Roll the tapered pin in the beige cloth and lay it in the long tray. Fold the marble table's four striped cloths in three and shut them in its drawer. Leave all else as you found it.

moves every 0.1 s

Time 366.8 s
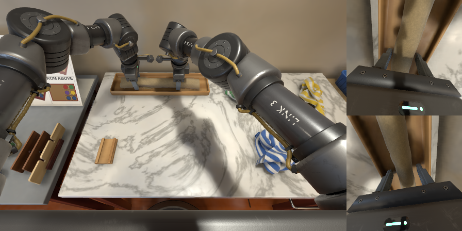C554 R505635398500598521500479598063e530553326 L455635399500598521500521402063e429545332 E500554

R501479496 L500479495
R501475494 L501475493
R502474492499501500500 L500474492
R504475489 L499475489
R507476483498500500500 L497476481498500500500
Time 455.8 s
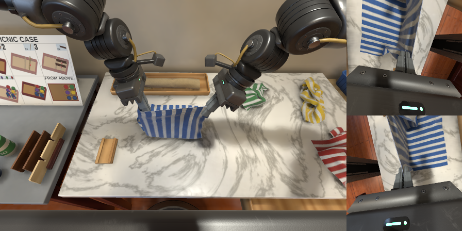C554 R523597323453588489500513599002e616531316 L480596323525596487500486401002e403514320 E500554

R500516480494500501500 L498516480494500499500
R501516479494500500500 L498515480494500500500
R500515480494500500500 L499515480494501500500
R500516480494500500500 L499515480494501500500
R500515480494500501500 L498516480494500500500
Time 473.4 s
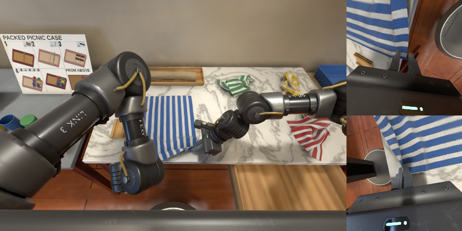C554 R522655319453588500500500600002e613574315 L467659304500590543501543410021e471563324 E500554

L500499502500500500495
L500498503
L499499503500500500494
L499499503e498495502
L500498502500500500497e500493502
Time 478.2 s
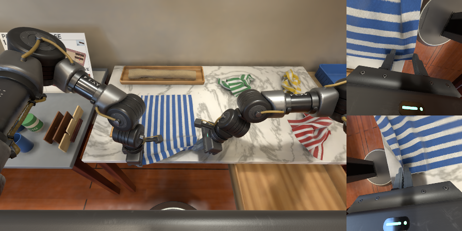C554 R522653319453588500500500600002e613573316 L467657309499600501500501400045e421554331 E500554

hold
L500502502500500500491
L500502503
L500502503499500500496
L500501503
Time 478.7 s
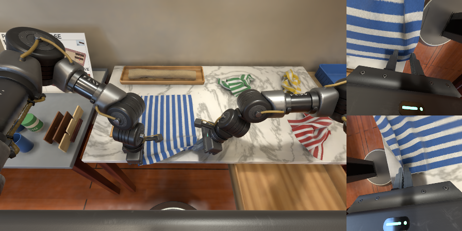C554 R522653319453588500500500600002e613573316 L467657310500600500500500400032e420554331 E500554

L500502502500500500497
L499502503500500500500
L499502503500500500496
L500501503
L500502503500500500495
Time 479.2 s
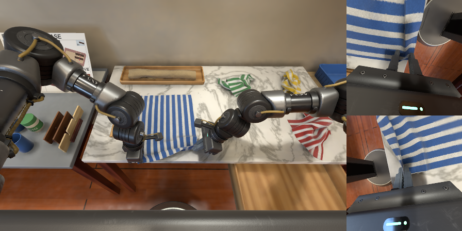C554 R522653319453588500500500600002e613573316 L467657311500600500500500400025e420554331 E500554

L500502503
L499502503500500500496
L499502503
L500501503500500500496
L500502504
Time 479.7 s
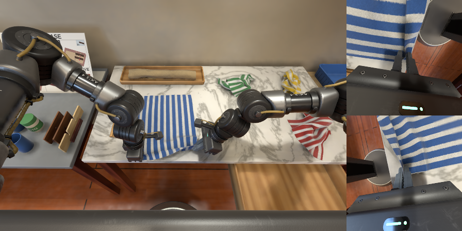C554 R522653319453588500500500600002e613573316 L467657312500600500500500400012e419554331 E500554

L500502504500500500497
hold
L499501503500500500497
L499502503
L500502503
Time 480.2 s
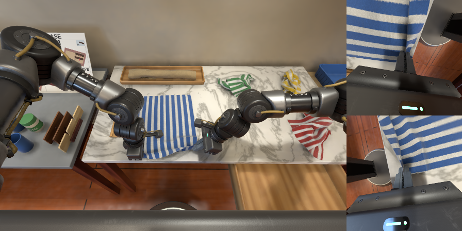C554 R522653319453588500500500600002e613573316 L467657313500600500500500400003e419553331 E500554

L500502503
hold
L499501502
hold
L500502501
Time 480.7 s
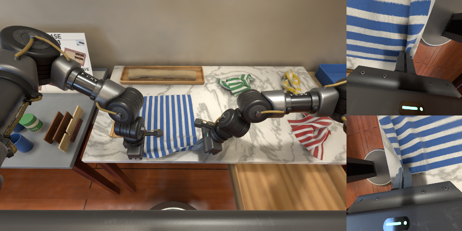C554 R522653319453588500500500600002e613573316 L467657314500600500500500400003e419553331 E500554

hold
hold
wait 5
R500497500 L499497502
R501494500 L499492503501499500500
R501491501 L498488504
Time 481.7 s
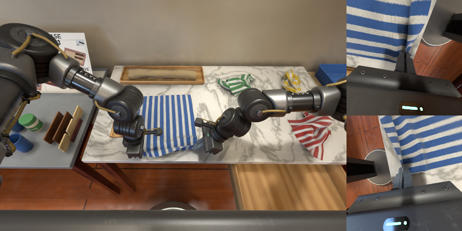C554 R522652319453588499500500600002e614572316 L466655315500600500500500400003e418552331 E500554

R500490501 L498487504
R500488502 L498486506
R499488503 L498486507
R499487505 L498486509
R499487506 L497486509
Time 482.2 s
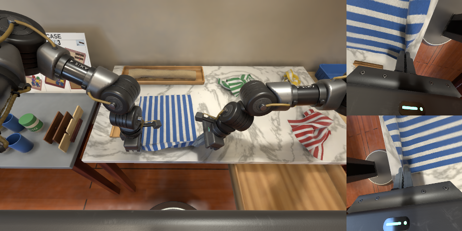C554 R522645321453588500500500600002e614568317 L465647319500600500500500400003e416546330 E500554

R499488508499500500500 L497487510499499500500
R498489509497500500500 L497489511497500500500
R498491511496500500500 L498491512495500500500
R499492512495500500500 L498492513495500500500
R499492513495500500500 L498492513495500500500
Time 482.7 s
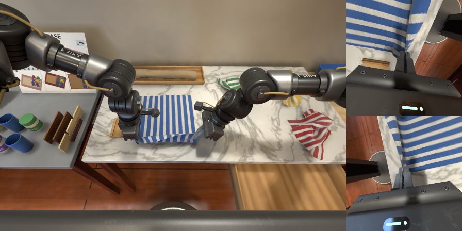C554 R521640326453588494500507600002e612563319 L464642325500600494501494400003e412541329 E500554

R499492513495500500500 L498492513495500500500
R499494513495500500500 L498494513495500500500
R499495514495500500500 L498495514495500500500e501494500
R499496514495500500500 L498496514495500500500e503495500
R499498513495500500500 L498498513495500500500e503498501
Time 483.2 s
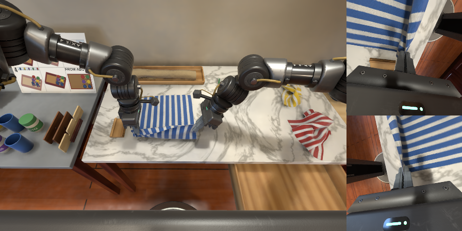C554 R521637333453587486500515599002e609560321 L463639331500599485501485401003e412538329 E500554

R499500513495500500500 L499500513495500500500e504501501
R499501514496500500500 L499501513496500500500e505501502
R499504514496500500500 L498503513496500500500
R498504515496500500500 L498503513496500500500
R499507514496500499500 L498506512496500500500
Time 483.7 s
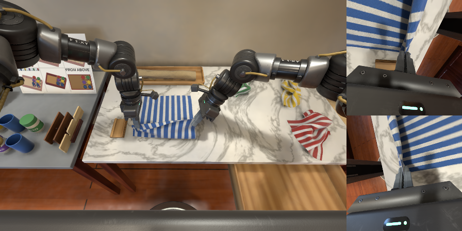C554 R520640341453586478499524597002e603561324 L462641339500597476501476403003e415540330 E500554

R499506514496500500500 L499506513496500500500
R499507514496501500500 L499507512496500500500
R499508513496500500500 L499507512496500500500
R500508512497500500500 L499507511497500500500
R499508511497500500500 L499507510498500500500
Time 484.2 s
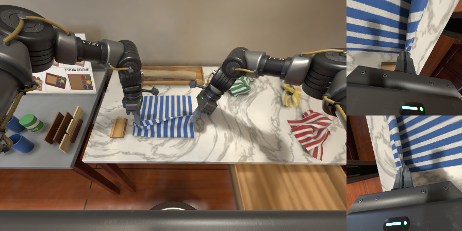C554 R520644348453584473500531595002e596562327 L462645345501595470500470405003e421544331 E500554

R499508510 L499508509498500500500
R500507510498500500500 L499508508
R500508510 L500508508499500501500
R499508510498500500500 L500508508498500501500
R500509509 L500508508
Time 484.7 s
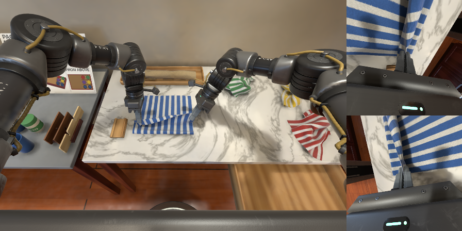C554 R519648353453583469499534594002e588564329 L461649350500594466501466406003e427548332 E500554

R500509510498500499500 L499508509499500500500
R500509510 L499509508498500500500
R499509509499500500500 L499509508498500500500e512516499
R500509509498500500500 L500509508
R500508508 L500507507499500500500
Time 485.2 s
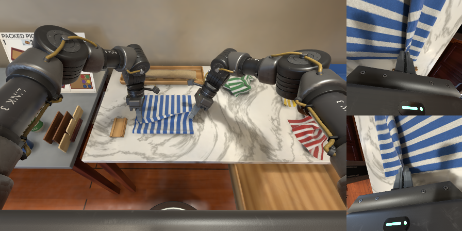C554 R519652358453582467500537593002e580565330 L461652354500593464501464407003e433554332 E500554

R499503505 L500504504
R500501501
hold
hold
hold
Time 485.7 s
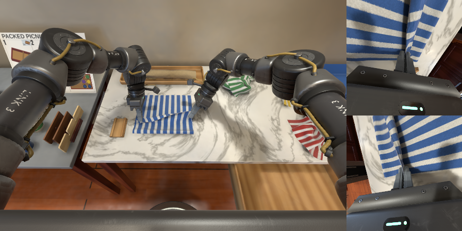C554 R519653359454582467500537593002e577566331 L461654355500593463501463407003e436555332 E500554

R500501503506500500513 L499501503506500500512
R500501506513500501518 L500502506513501500517
R501501507517500501500 L500501509516501500500
R501501508517500500500 L501501510516500500500
R501502509515501500500 L501503511516500500500
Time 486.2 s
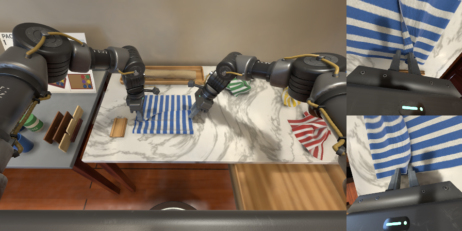C554 R519653363453588488499514599020e588566329 L461654359500599486500486401020e425552332 E500554

R500502510513501501500 L500503513514500500500
R500502510509500501500 L499502513509500499500
R500501510 L500500512
R500500509502500500500 L500500511501500500500
R500500509 L499500511501500500500
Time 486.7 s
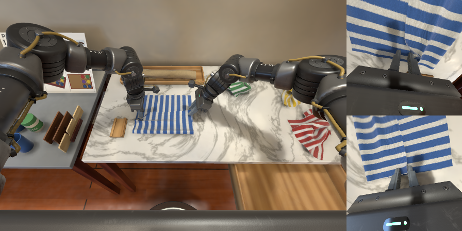C554 R519654367452588497500503600020e591567327 L461655365500600497500497400020e423552332 E500554

R501500510 L499501510501500500500
R500499509501500500500 L500500510501500500500
R500499509 L500499511501500500500
R500499509501500499500 L500498511502500500500
R500496509501500497500 L500496510
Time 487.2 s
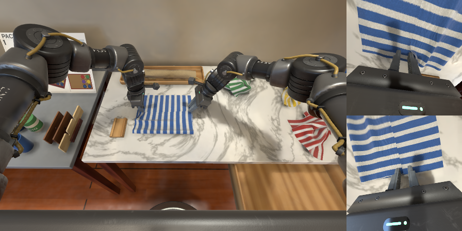C554 R519654373453588499500501600020e588566328 L461655371500600500500500400020e425553332 E500554

R500492509501500495505 L500492510501500500505
R500488510501500493500 L499486510
R500485510500500492508 L499482510500500500508
R500483510500500491500 L500481511
R500483511500500490500 L500482511
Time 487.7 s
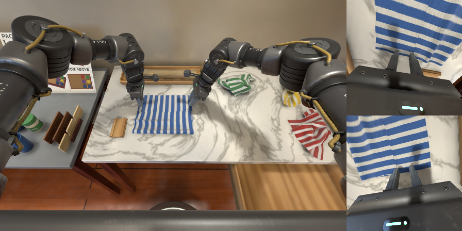C554 R520647378466594500500500600028e579559331 L461647377501600500500500400028e428549332 E500554

R500485510500500491500 L500484510
R500488507500500493500 L500486508
R500492504500500496500 L500491504
R501497501500500498503 L500497501500500500503
hold
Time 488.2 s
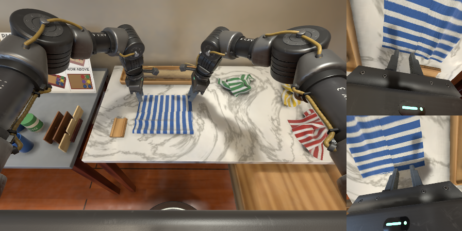C554 R520642381474597500500500600031e571553333 L461642379501600500500500400031e430546332 E500554

R500500500
hold
hold
B504500500
R500500500 B515500500
B529500500
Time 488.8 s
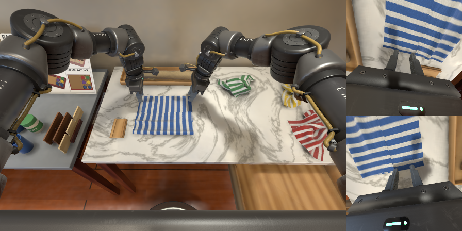C554 R520642381474597500500500600031e571553335 L461642380501600500500500400031e430546335 E500554

B535500500
B532500500
B520500500
hold
hold
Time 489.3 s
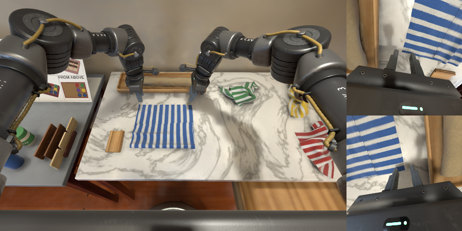C555 R520644378474597498500502600031e571553327 L461644376501600498500498400031e429546327 E500554

hold
hold
hold
hold
hold
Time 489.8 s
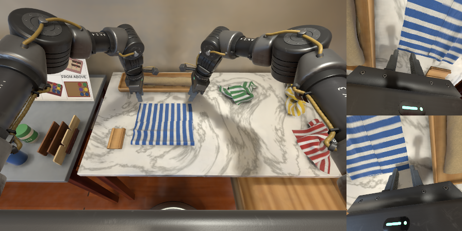C553 R520641382474597500500499600031e571553335 L461641380501600501500501400031e429546335 E500554

hold
hold
hold
R500502496500500496500 L499502497
R501510497500500491503 L498509498500500500503
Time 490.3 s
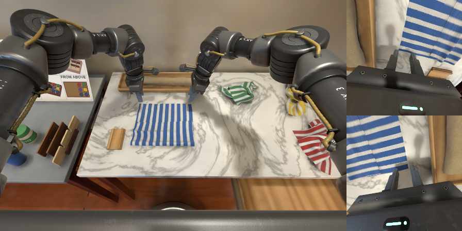C554 R520643381476597500500500600031e569553334 L460642380500600500500500400031e429546333 E500554

R500513495500500487500 L497514497
R500512492501500486500 L497513495
R501511492501500487500 L498512494501500500500
R502511494501500489500 L499511495
R501512497 L499512498
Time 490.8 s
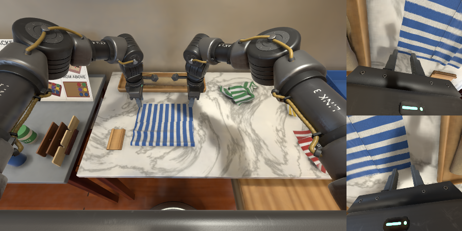C554 R520649378498600501500499600034e556555333 L460649377500600501500501400034e427550332 E500554

R500513499500500497500 L499512500
R500512499 L500511501
R500510499 L501510500e506505500
L500506499
R500502500
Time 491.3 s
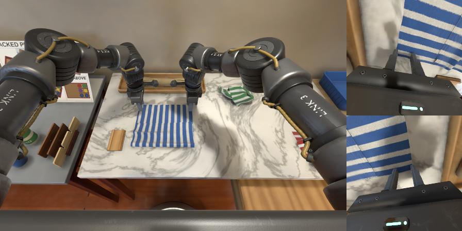C554 R520656377501600501500499600034e553560331 L459656377500600500500500400034e429555332 E500554

hold
hold
hold
hold
hold
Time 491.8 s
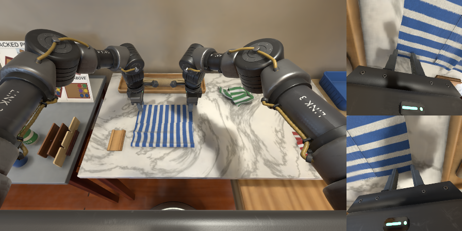C554 R520657377501600501500499600034e552560331 L459657376500600500500500400034e429556332 E500554

L501500500
hold
hold
hold
R500500499
R500502499 L500501500
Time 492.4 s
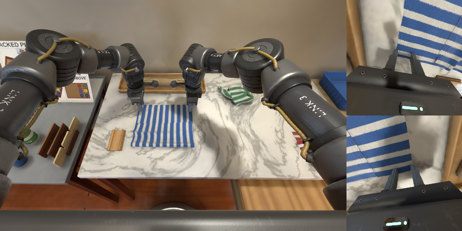C554 R520657377501600501500499600034e553560331 L460657377500600501500501400034e429556332 E500554

R500504500 L500503500
R500505500 L500505500
R500505500 L500505500
R500504500 L500504500
R500503499 L500502500
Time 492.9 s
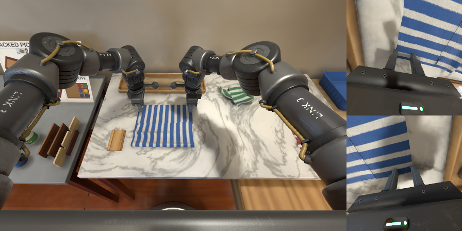C554 R520659377500600501500499600034e552562331 L459659377500600500500500400034e429557332 E500554

R500503499 L500503500
hold
L500502500
hold
hold
L500503500
R500503500
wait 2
R500503499500500500497 L500503500500500500497
L500503499
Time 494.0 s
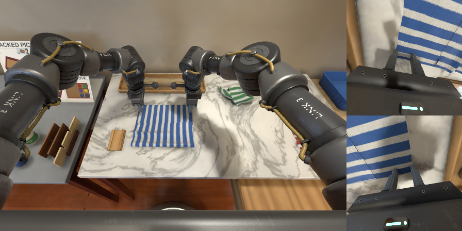C554 R520659377500600501500499600034e552562331 L459659377500600501500501400034e430558332 E500554

R500503498500500500493 L500502498500500500493
R500503498 L500502498
R500503498500500500497 L500503498500500500497
R500503497
R500503498500500500497 L500502498500500500496
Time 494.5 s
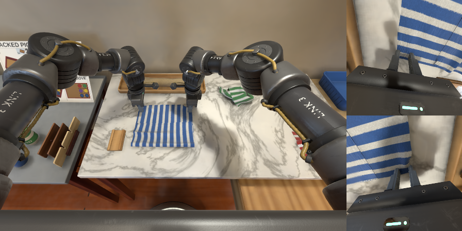C554 R520659376500600501500499600021e553562331 L460659376500600501500501400020e429557332 E500554

R501503498 L500502497
R501503498500500500496 L500503498500500500497
R501503497 L500503498
R501503498499500500496 L500502498500500500496
R501503498 L500503497
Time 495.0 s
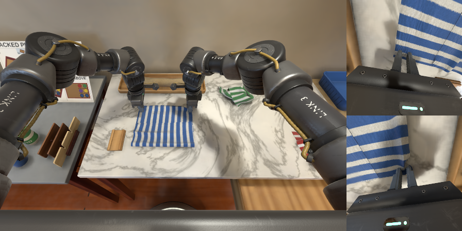C554 R520659375500600500500500600014e554561332 L460659375500600501500501400014e428557332 E500554

R500503497500500500493 L499503497500500500493
R501503495500500500493 L499502495499500500493
R501503495500500500495 L499502496500500500495
L500503498
hold
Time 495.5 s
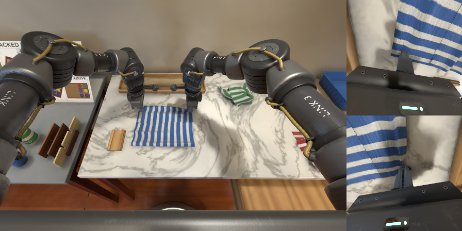C554 R520659373500600501500499600002e556561332 L460659373500600501500501400000e426557332 E500554

hold
hold
L500502499
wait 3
L500497501499500500500
L499494502498500500517
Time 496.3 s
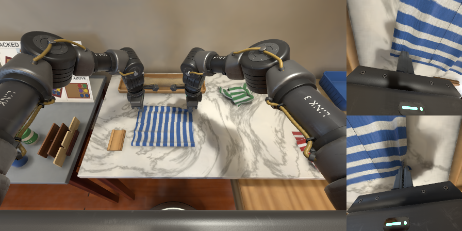C554 R520659373500600501500499600002e556561332 L460659373500600501500501400000e426556332 E500554

L500494503
L501497502499499501539
L501499503
L501501504500500500523
L501504502
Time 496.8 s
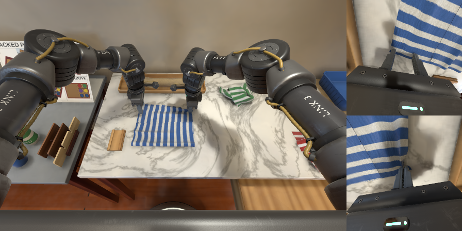C554 R520659373500600501500499600002e556561332 L460657374500600499501499400046e428556332 E500554

L501506501
hold
hold
hold
L500501500
L500503500
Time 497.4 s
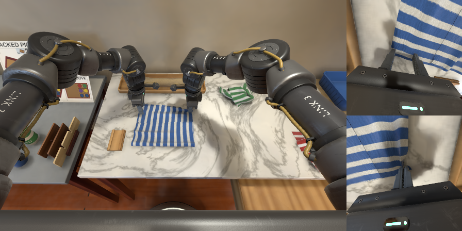C554 R520659373500600501500499600002e556561332 L460658375500600499501499400046e429557332 E500554

L500505500
L500506500
hold
L500505500
L500504500
L500503500
hold
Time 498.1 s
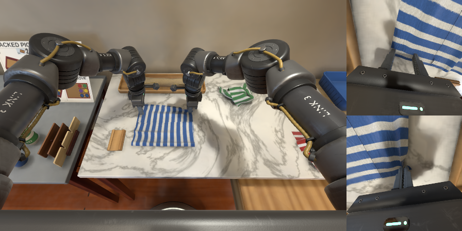C554 R520659373500600501500499600002e556561332 L460659375500600500501500400046e429558332 E500554

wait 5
L500503500500500500496
L500503499
L500503498500500500494
L500503498
L500503498499500500496
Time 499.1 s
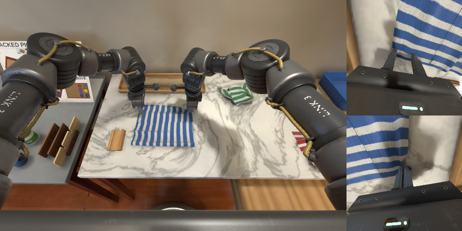C554 R520659373500600501500499600002e556561332 L460659374500600500501500400036e428557332 E500554

L500503497
L500503497500500500496
hold
L500503498499500500496
L500503497
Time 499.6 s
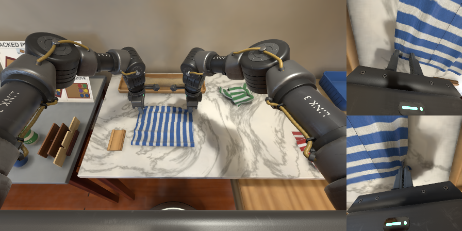C554 R520659373500600501500499600002e556561332 L460659373500600500501500400028e428557332 E500554

L500503497499500500497
L499503497
L499503497500500500496
hold
L500502498500500500496
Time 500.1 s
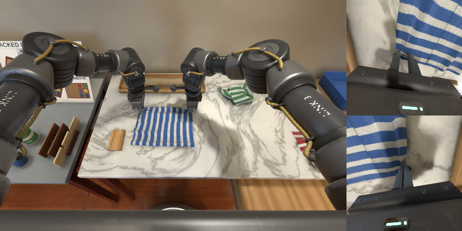C554 R520659373500600501500499600002e556561332 L460659372500600500500500400017e427557332 E500554

L500503498
L500503498499500500496
L500503497
L500503496500500500493
L500503495500500500493
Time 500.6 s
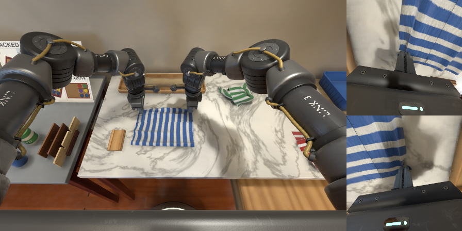C554 R520659373500600501500499600002e556561332 L460659371500600500500500400003e426557332 E500554

L499503495499500500495
hold
hold
hold
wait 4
R500498499 L499498499
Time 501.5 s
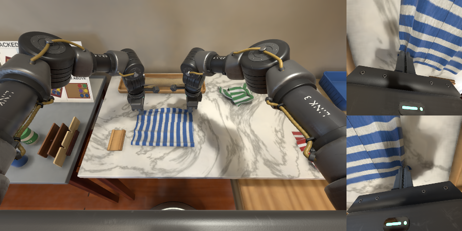C554 R520659373500600501500499600002e556561332 L460659370500600499500499400002e425557332 E500554

R500493498 L499492498500500499500
R500488496 L499488498502499499500
R500486494501500500500 L499486496
R499486491502500500500 L500487494502500500500
R500487488503500500500 L500487494503500500500
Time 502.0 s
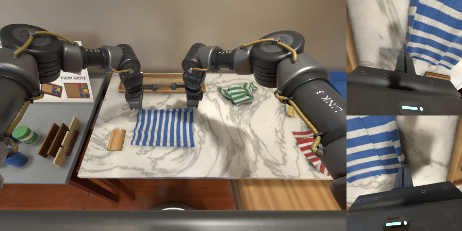C554 R520653370500600503500497600002e561556333 L460653368500600503501503400002e420552331 E500554

R501488488503500500500 L500488493504500500500
R500489488503500500500 L500489493504500500500
R499490487504500500500 L500490491504500500500
R500491486505500500500 L500491488504500500500
R500493485505500500500 L500492486505500500500
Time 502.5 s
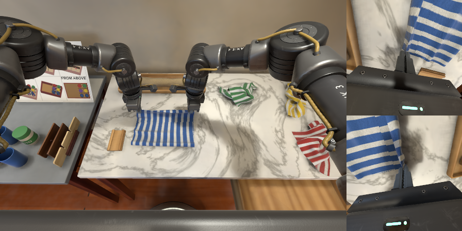C554 R520647363500599511499489599002e569551333 L460647362500599510501510401002e414548330 E500554

R500493485505500500500 L500493486506500500500
R499494485505500500500 L500494486506500500500
R500494485505500500500 L500494485505500500500
R500496485506500500500 L499496485505500500500e494494498
R500498485506500500500 L500498485506500500500
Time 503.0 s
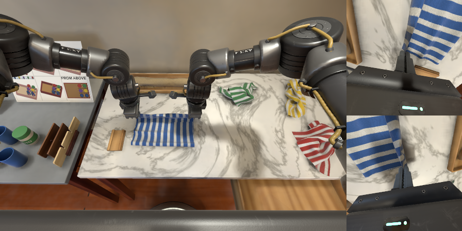C554 R520644355500598521499479598002e573549332 L460644355500598521501521402002e409545329 E500554

R500501484506500500500 L500501486506500500500
R500503485507500500500 L500503486507500500500
R500505485507500500500 L500505486507500500500
R500505484507500500500 L500505486507500500500
R500505485507500500500 L500505487506500500500
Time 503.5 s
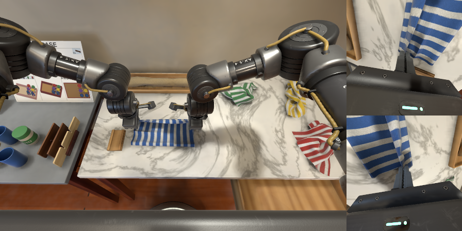C554 R520646347500594533500467594002e573550332 L460646347500595533501533405002e408547328 E500554

R499506486506500500500 L500506487506500501500
R499507487505500499500 L500507488506500501500
R500508489505500499500 L500508490505500500500
R500508490504500500500 L499509491504500500500
R500508490504500500500 L499509491504500500500
